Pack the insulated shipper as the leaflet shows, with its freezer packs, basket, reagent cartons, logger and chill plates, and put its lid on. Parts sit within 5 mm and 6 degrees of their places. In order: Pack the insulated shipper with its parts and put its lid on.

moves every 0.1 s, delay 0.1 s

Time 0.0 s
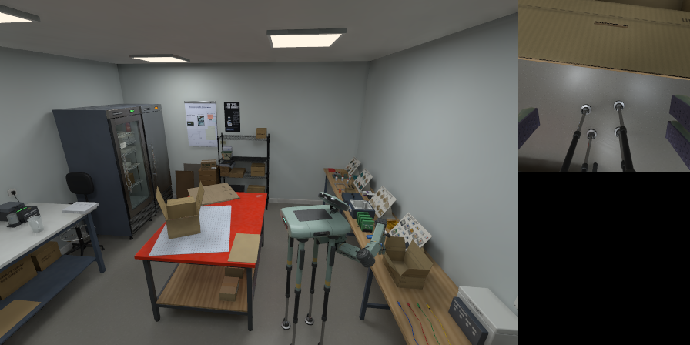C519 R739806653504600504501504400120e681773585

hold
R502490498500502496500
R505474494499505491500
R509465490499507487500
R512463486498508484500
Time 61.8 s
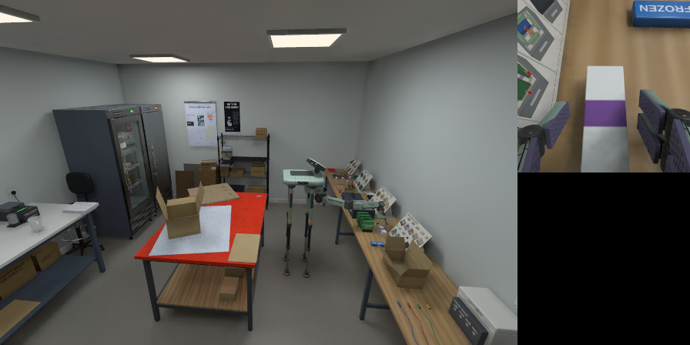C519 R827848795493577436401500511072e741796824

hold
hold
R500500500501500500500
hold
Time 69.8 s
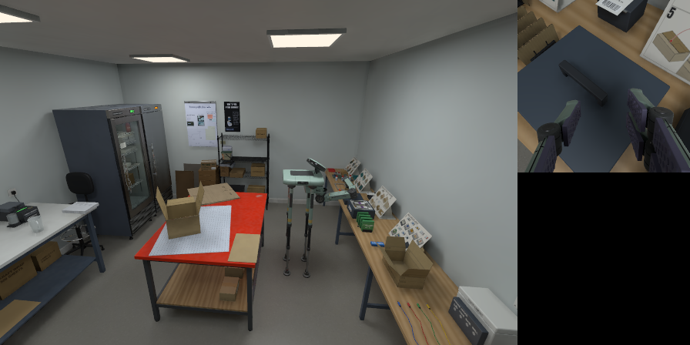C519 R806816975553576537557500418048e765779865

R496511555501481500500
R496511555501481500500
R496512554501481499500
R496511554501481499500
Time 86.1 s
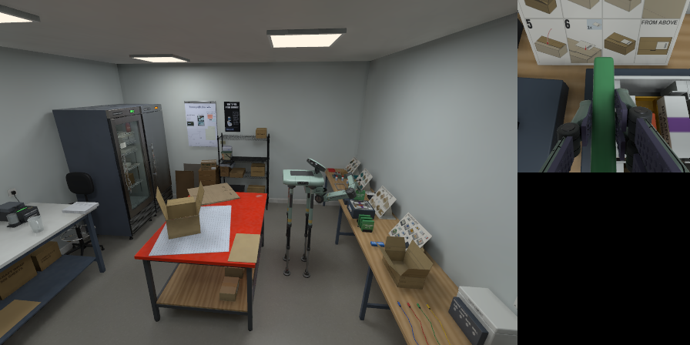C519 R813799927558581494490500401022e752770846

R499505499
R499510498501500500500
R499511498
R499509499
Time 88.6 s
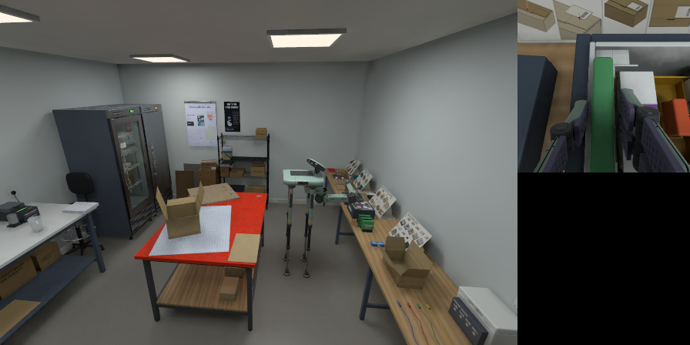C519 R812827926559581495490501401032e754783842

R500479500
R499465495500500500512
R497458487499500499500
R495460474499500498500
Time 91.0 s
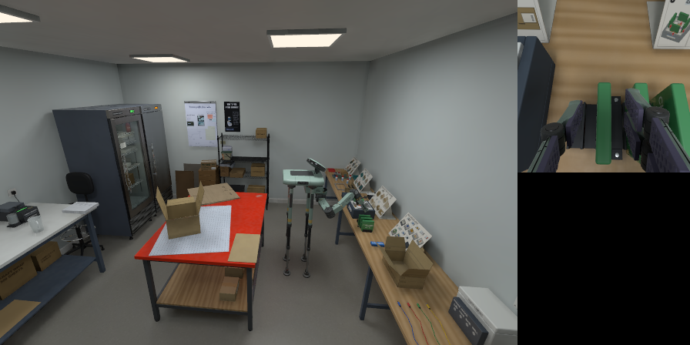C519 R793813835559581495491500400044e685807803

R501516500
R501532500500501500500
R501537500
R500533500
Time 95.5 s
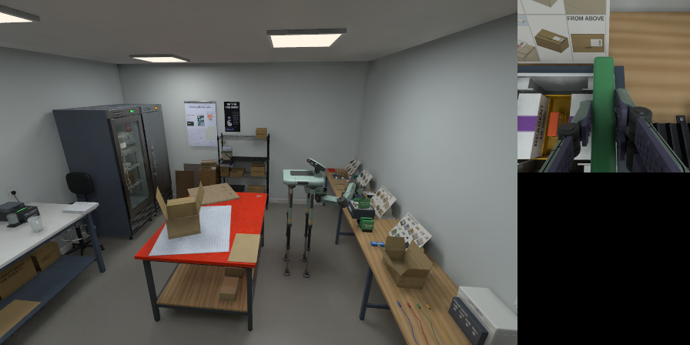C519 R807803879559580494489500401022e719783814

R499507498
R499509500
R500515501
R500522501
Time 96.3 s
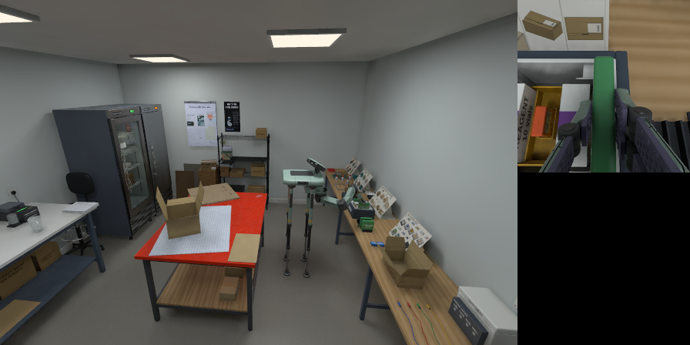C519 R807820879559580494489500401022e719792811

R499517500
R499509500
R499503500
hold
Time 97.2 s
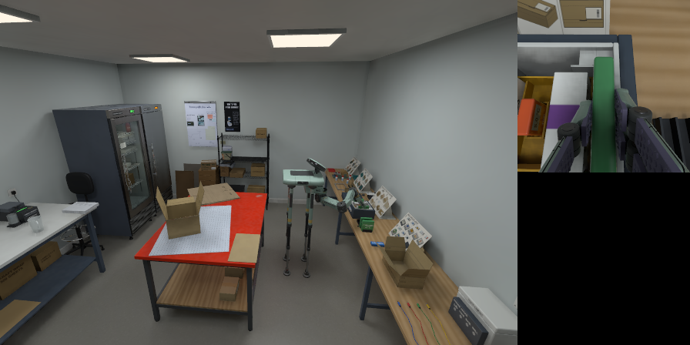C519 R807827879559581495490501400025e718795811

hold
R500498500
R500488500
R500475499500500500512
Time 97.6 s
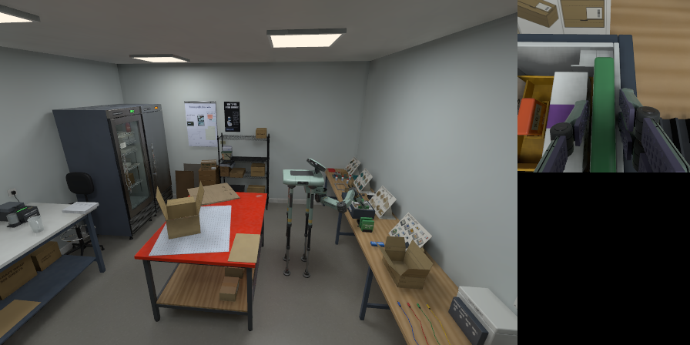C519 R807826879559580495490500400032e718794811

R499463495500500499500
R497459488
R493466474500500498500
R490479462499500498500
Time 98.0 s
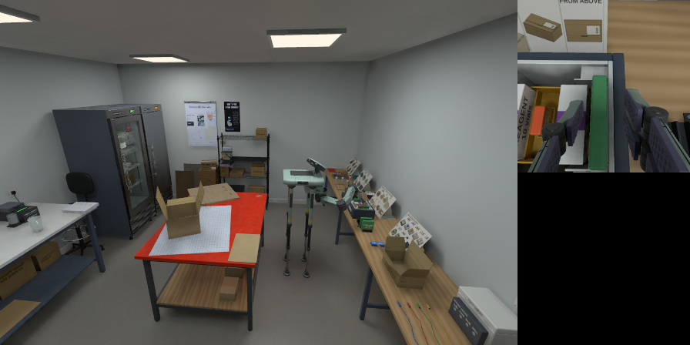C519 R806810875560580495490501400044e714788810

R488491454499501498500
R487499452500500498500
R487504452500500499500
R487506451
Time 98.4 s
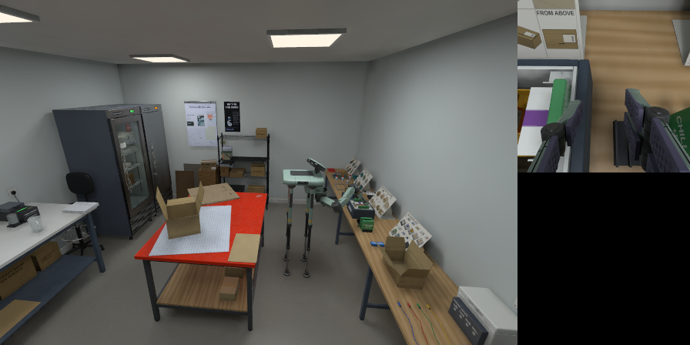C519 R801807855563578494490501400044e696796804

R487508454500500501500
R486509452500500502500
R487509453500500503500
R488508456500501503500
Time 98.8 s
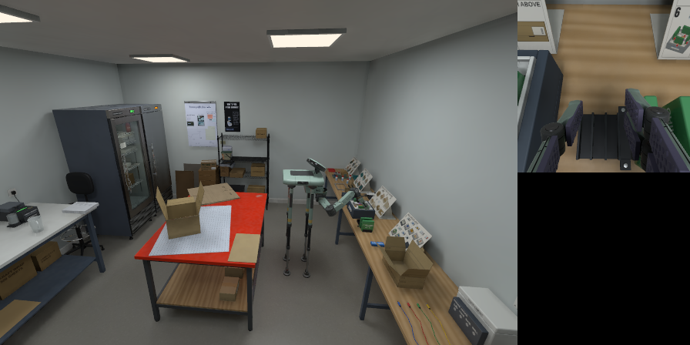C519 R795811834561579495490501400044e683803803

R490507464
R492505474499500501500
R496502487499500501500
hold
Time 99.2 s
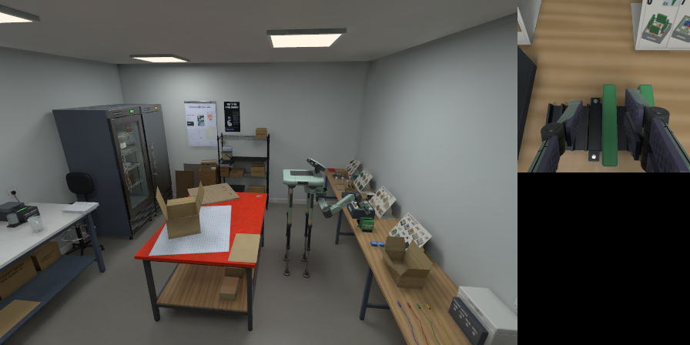C519 R791813821559580494490500400044e678806803

R500500500
hold
R500503500
R501516500
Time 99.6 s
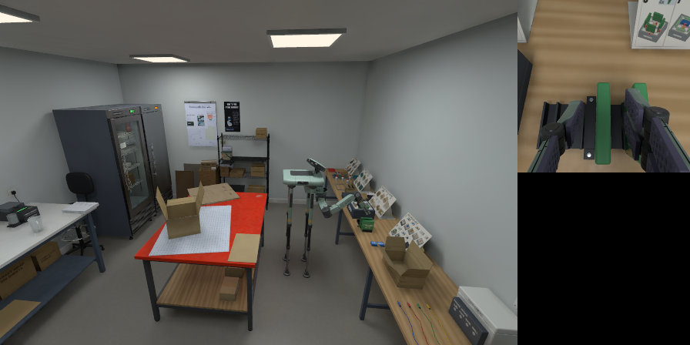C519 R791813820559580494490500400044e678806803

R501530500e496522501
R501536500
R500535501
R500527500
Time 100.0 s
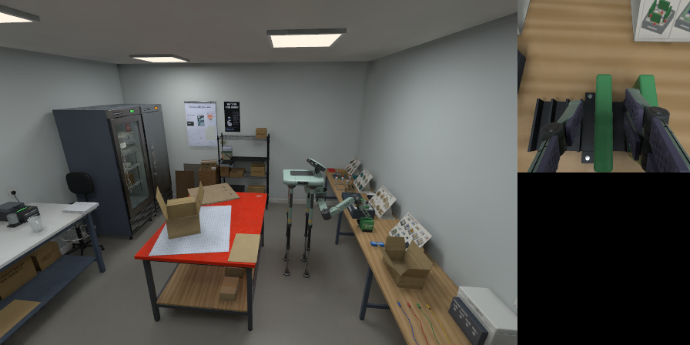C519 R792826820559581494490500400044e676816804

R500519500
R500509500
hold
R500500500
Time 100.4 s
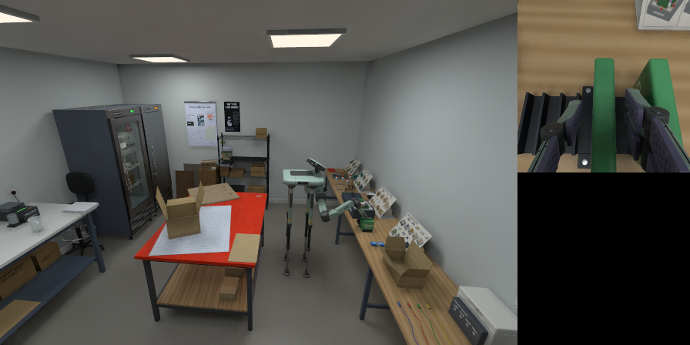C519 R792833820559580494490500400044e675819804

hold
R500500500500501500466
hold
hold
hold
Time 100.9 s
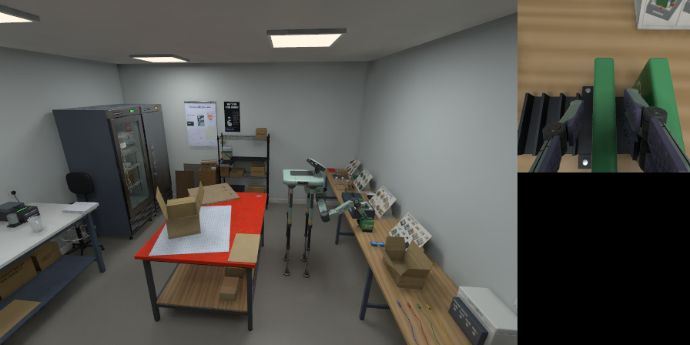C519 R792833820559580493489500401034e675819804

hold
hold
hold
hold
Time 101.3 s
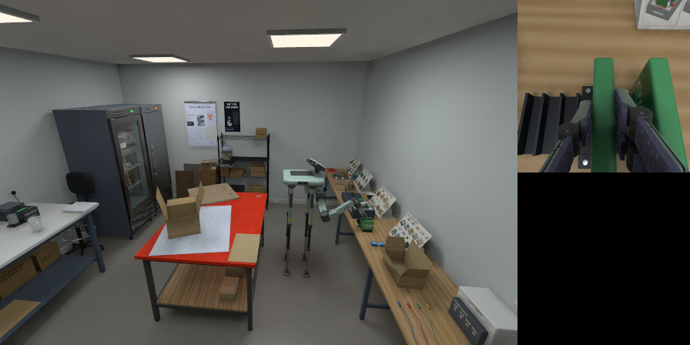C519 R792833820559580493489500401022e675819804

R500498500
R500486500
R500471500500499500500
R500457501500494500500
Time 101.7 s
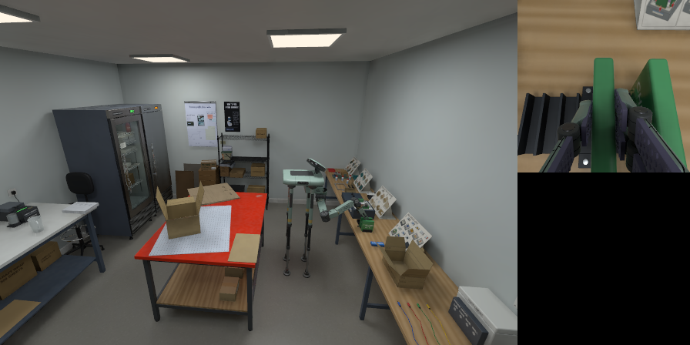C519 R792829820559581494489500401022e676815804

R501449504500489500500
R504448508500486500500
R507449513500483499500
R509455519500481499500
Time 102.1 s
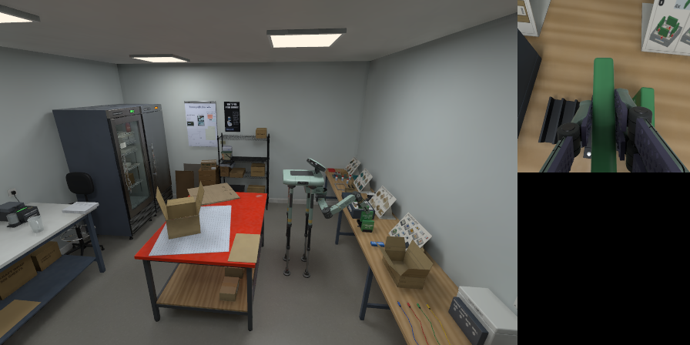C519 R793808823558581504507500400022e683803803

R512462523500482499500
R515470528499482499500
R516476532500482500500
R517482534500482500500
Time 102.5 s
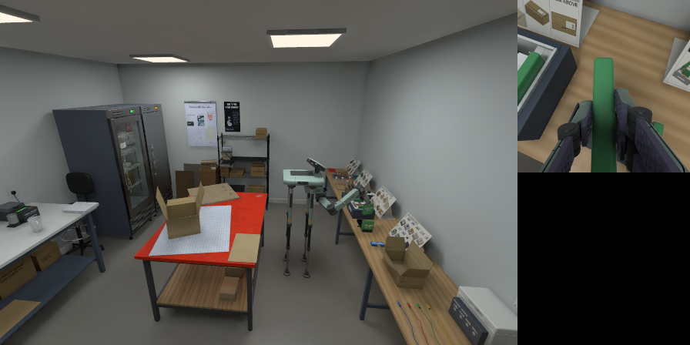C519 R798792834555581520535500406022e695796804

R518488535500482499500
R519492536500481499500
R518495535500482500500
R518496535500482500500
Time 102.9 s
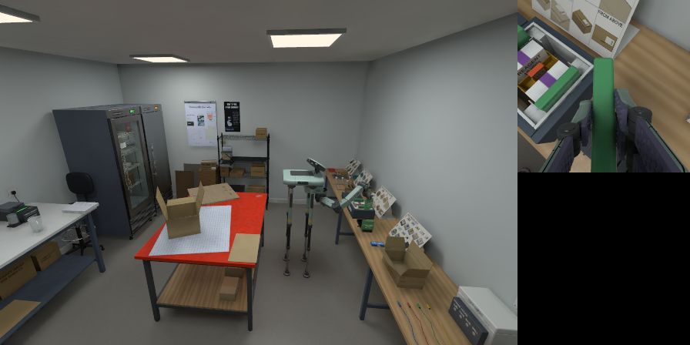C519 R806788849547581535560500420022e710793808

R518496536500482499500
R518496537500482499500
R518496536500482500500
R519496538500481500500
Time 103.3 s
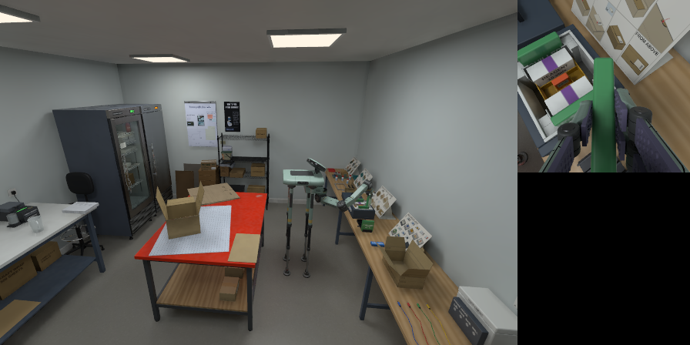C519 R814786865536581547579500439022e726791815

R520496538500482499500
R520496540500482499500
R521497541500482500500
R522500543500482500500
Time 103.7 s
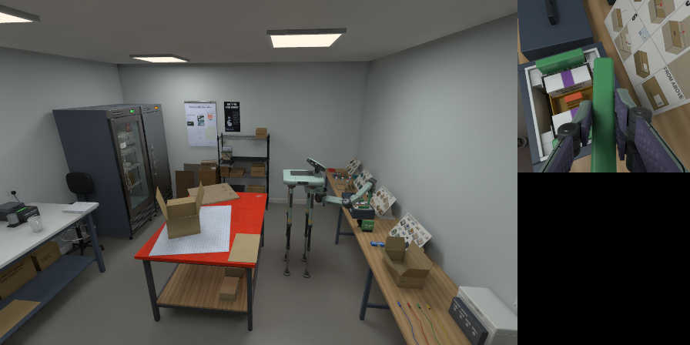C519 R823785882521581555593500464022e742788827

R522504543501483499500
R516512533500486499500
R510517520500490499500
R504512507
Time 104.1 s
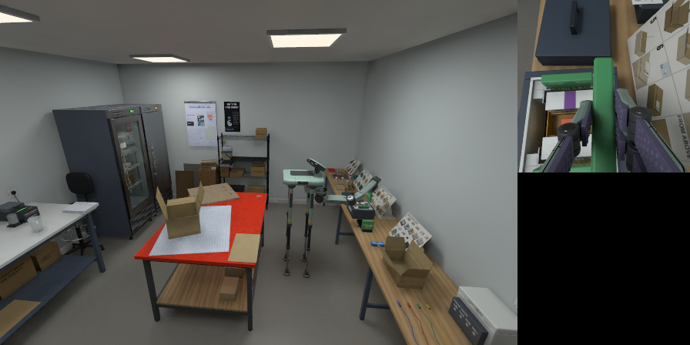C519 R831789898508581558599500487022e754788839

R500504501501499500500
hold
hold
R498509501499499500500
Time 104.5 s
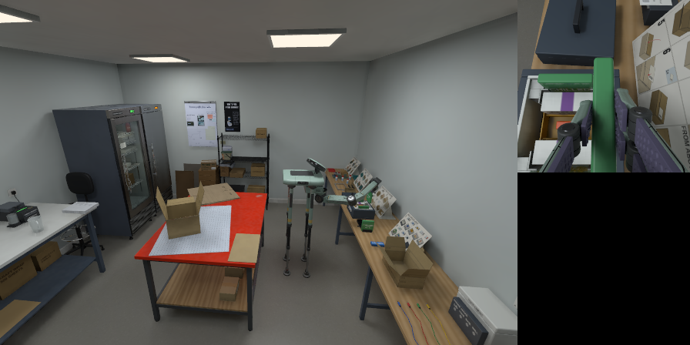C519 R831791899507580559599500489022e754789839

R497519501
R498524500
R499521499
R499516500
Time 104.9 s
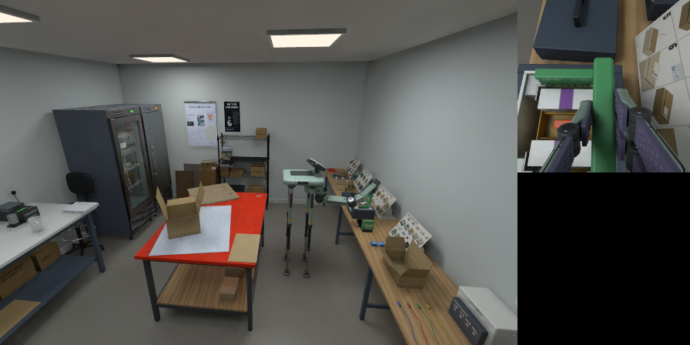C519 R830799899506581559599500490022e753795836

R500510500
R501507500
R502506499
R501507499
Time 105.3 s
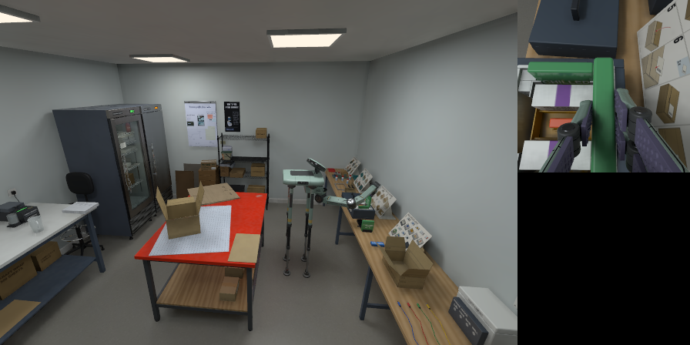C519 R831804900506581559600500490022e753797835

R500509500
R499515500
R499522500
R499528499500499501500e498522497
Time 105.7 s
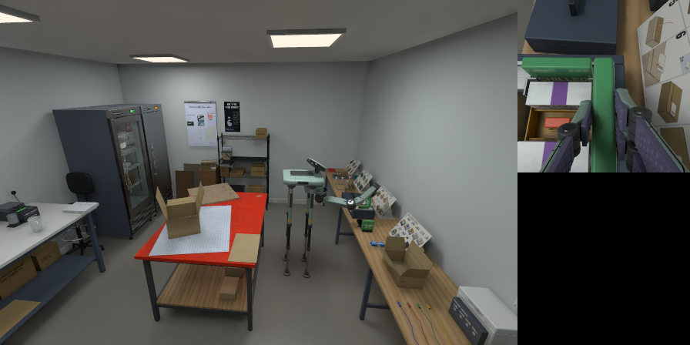C519 R831810900507581558599499490022e751802833

R499531500e498523498
R499529500e496519497
R499524500
R499515500
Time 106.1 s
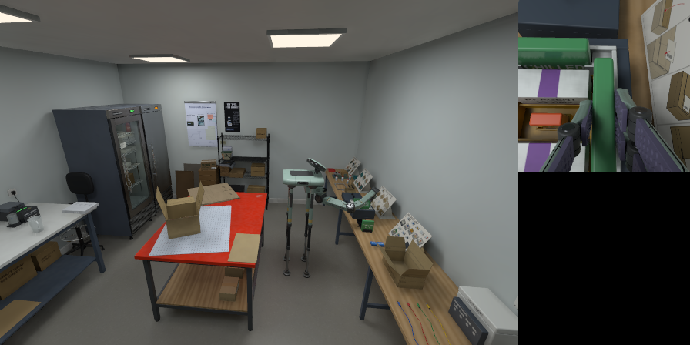C519 R831823899507581559599499490022e750811832

R499510500
hold
hold
hold
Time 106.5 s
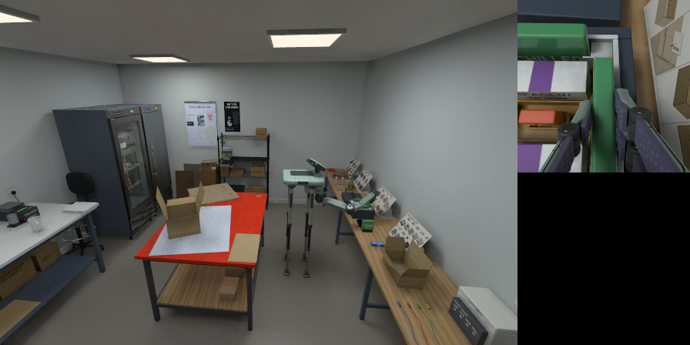C519 R831826899506581559599500490022e750812832

R498500500500499500510
hold
R499500500
hold
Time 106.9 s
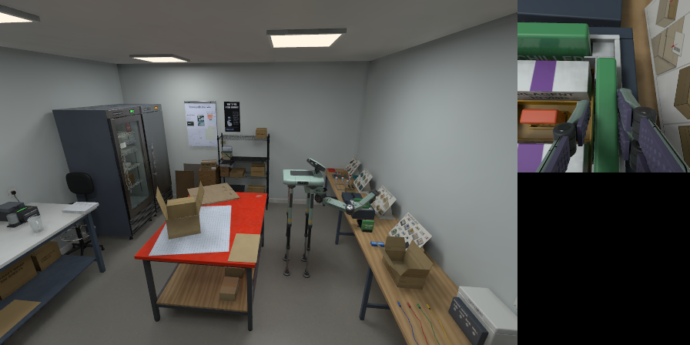C519 R831826899506580559600499490032e750813832

R500493500
R500479500
R499466497500504500512
R496458491501509500500
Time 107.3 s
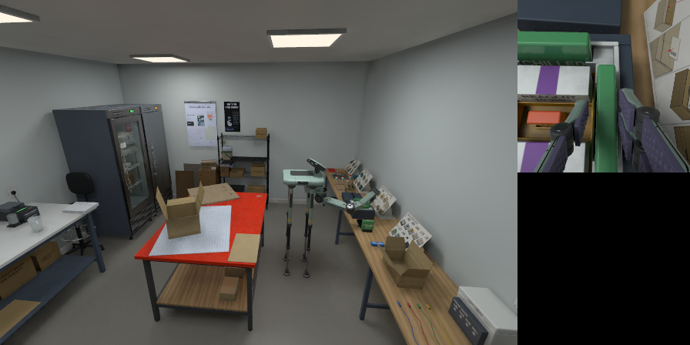C519 R830819899507581559599500488032e750808832

R491460479501514500500
R486472468501516500500
R483484461502518500500
R483493460502518500500
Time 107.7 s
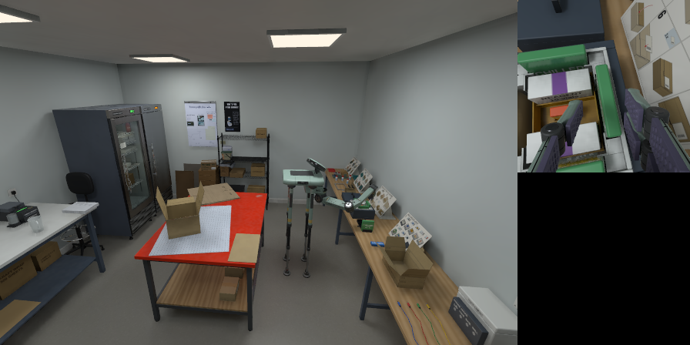C519 R825806887521580557594500465044e740803823

R483498461502518499500
R484501462501518499500
R484503463501518500500
R484504464501518500500
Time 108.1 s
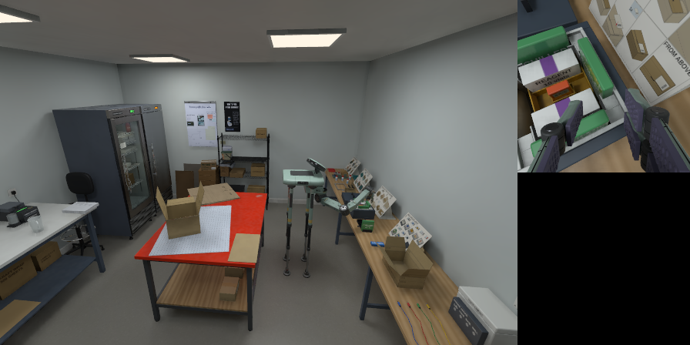C519 R818806870537578550581499441044e724806812

R485504465501518500500
R485504465500518500500
R485504465500518500500
R484504464500518500500
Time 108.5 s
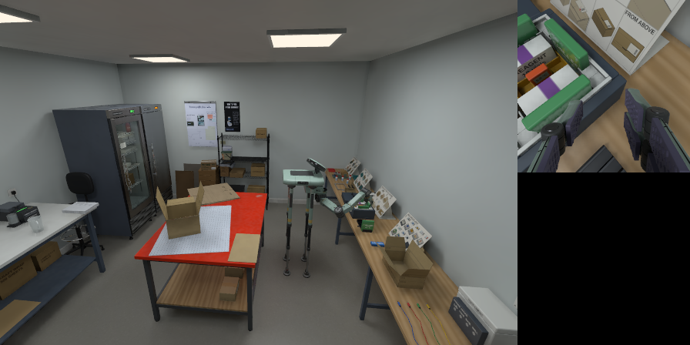C519 R811807854550578538561500421044e708808806

R485504465500517501500
R485504464500518501500
R484504464500518501500
R483505463499518501500
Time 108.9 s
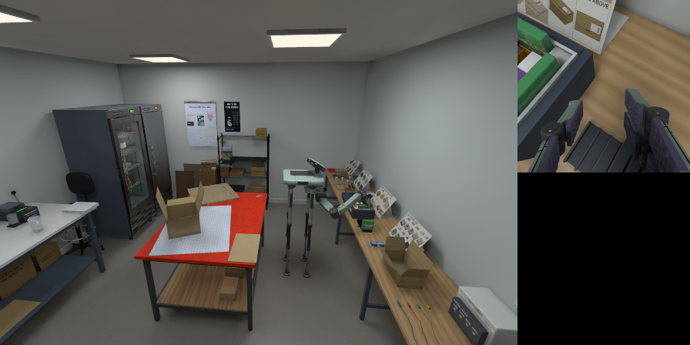C519 R805809839558578524538500407044e695809804

R483505462499518501500e475502498
R483504461500518502500
R482504459500518502500
R480505456499519502500
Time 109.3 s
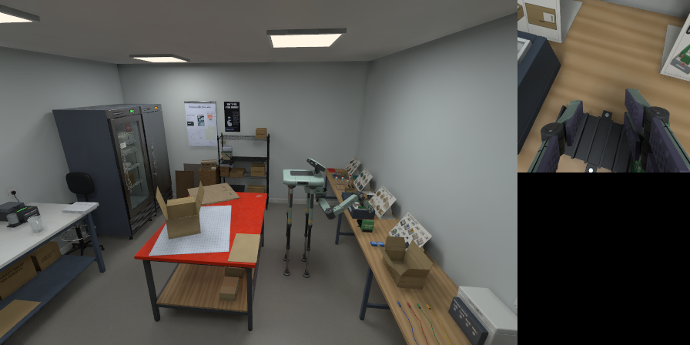C519 R797811821561579507511500401044e684810803

R481505459499516501500
R483504463500513501500
R488503473500510501500
R495501489
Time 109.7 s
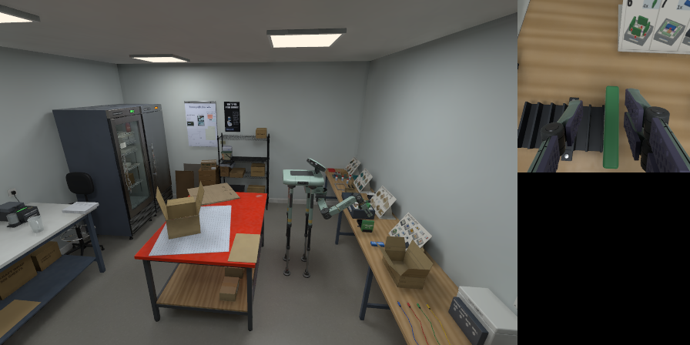C519 R790813806560580495491500400044e676809803

hold
R500500500
hold
R500509500
R501524501
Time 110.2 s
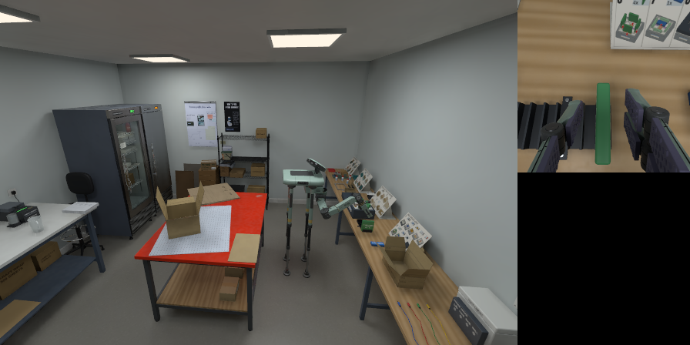C519 R790813805559580494490500401044e675810804

R501534500
R501536500
R500531500
R500523500
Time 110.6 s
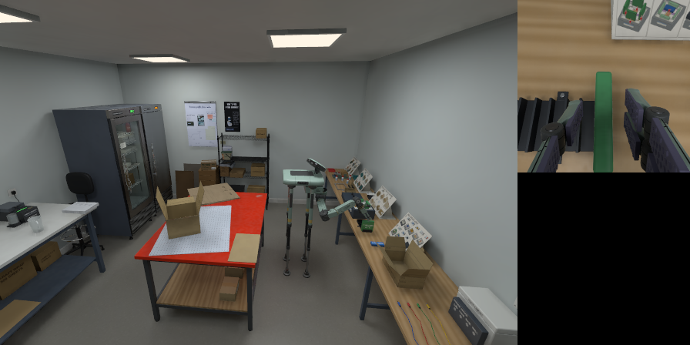C519 R790827805559580494490500401044e672819805

R500514500
R500507500
hold
hold
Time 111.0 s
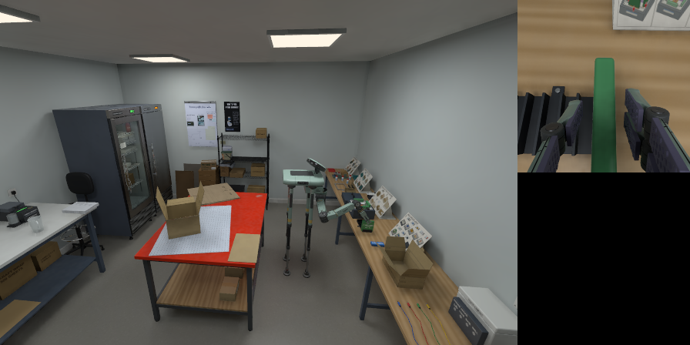C519 R790833806559580494490500400044e672821805

hold
R500499500500500500466
hold
hold
hold
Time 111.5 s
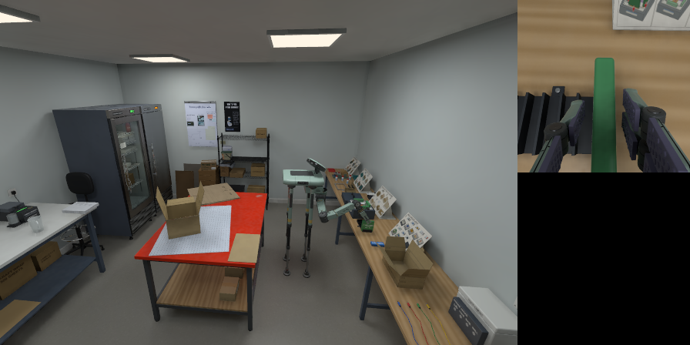C519 R790833806559580494490500400032e672821805

hold
hold
hold
hold
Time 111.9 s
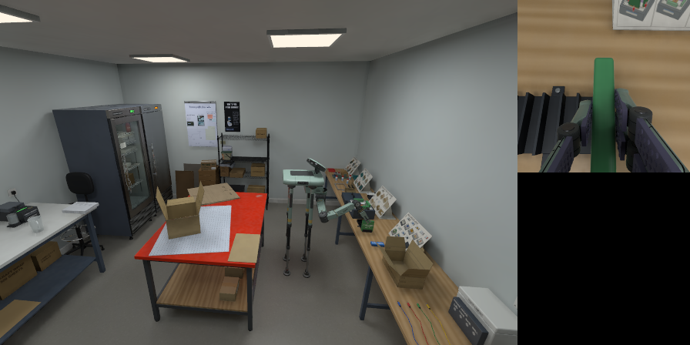C519 R790833806559580494490500400022e672821805

hold
hold
R500493500
R500479500
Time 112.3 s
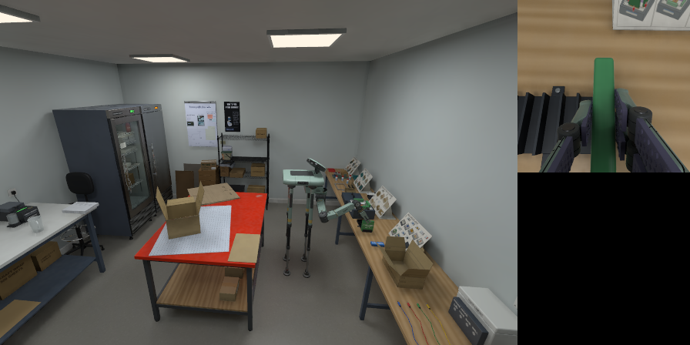C519 R790832805559580494490500400022e672821805

R499463501500498500500
R499451502500493500500
R498447506500488500500
R497447512500484499500
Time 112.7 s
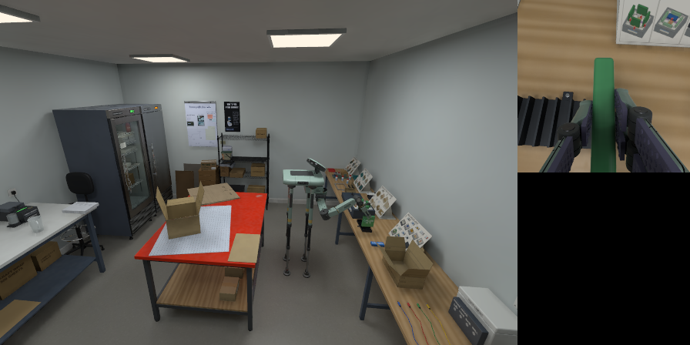C519 R790813807559581500500500400022e676810803

R495450520500482499500
R493457527499482500500
R491466534499481500500
R489476539500481499500e509495500
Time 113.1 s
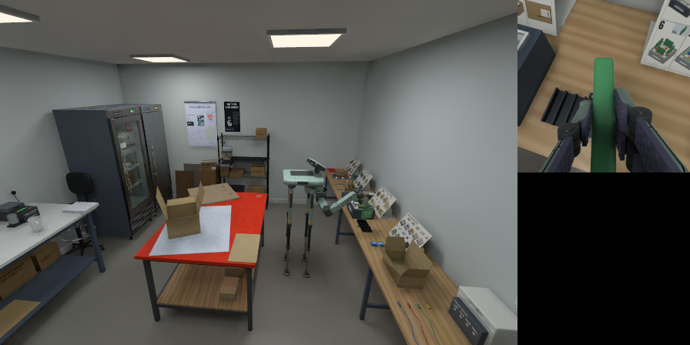C519 R786794818557581516527499404022e680800803

R488486541501481499500e510503499
R488493542500482500500
R489498543500481500500
R491500544500481500500
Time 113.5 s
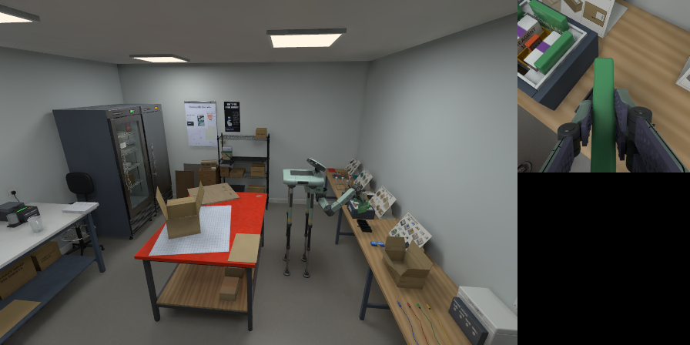C519 R781790836551580531553499415022e684801803

R493500544501481501500
R496500545501481501500
R499500544500481500500
R502501545500481500500
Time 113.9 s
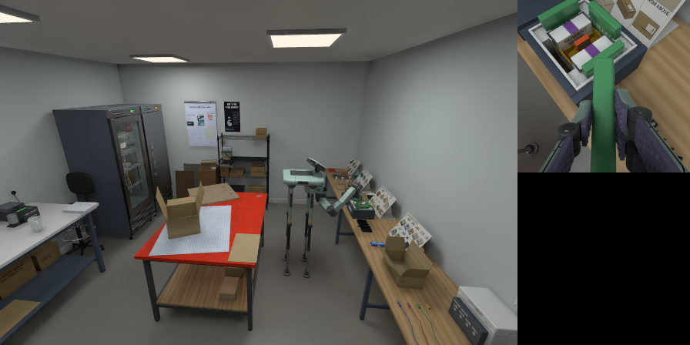C519 R779790855540581544575500433022e693802804

R504500545500481500500
R506500545501481500500
R508500547501481500500
R510500547500482499500
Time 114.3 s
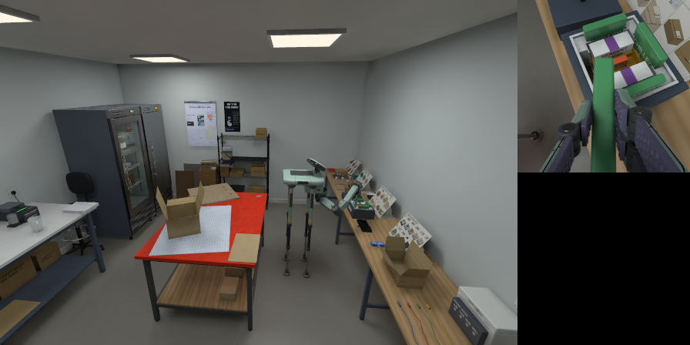C519 R782791875525580554590500457022e708801807

R513500549500482499500
R515499550501482500500
R515499548501484500500
R514500540500488500500
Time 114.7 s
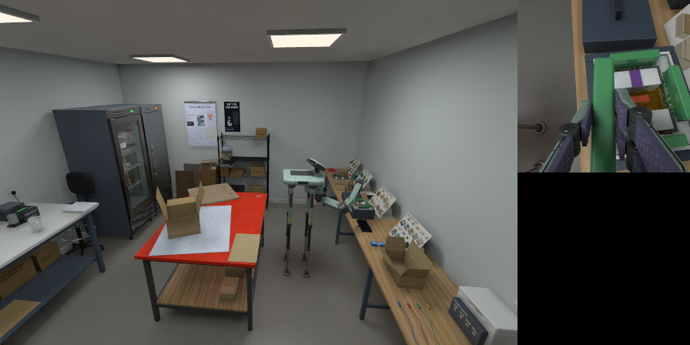C519 R788791897510580559599500483022e728798815

R509499526500492499500
R504499511
hold
hold
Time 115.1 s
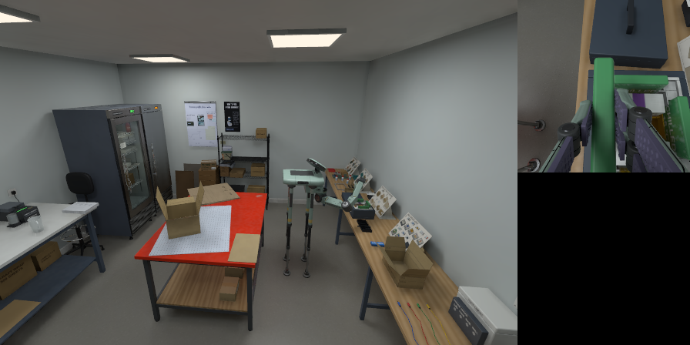C519 R790791904506580559600500490022e734797819

hold
R501510498
R502521497
R502525498
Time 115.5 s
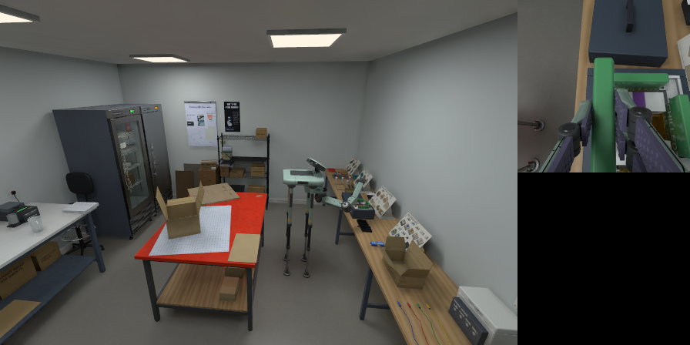C519 R791795903506580559599499490022e733800818

R500521499
R499516499
R499511499
R499507500
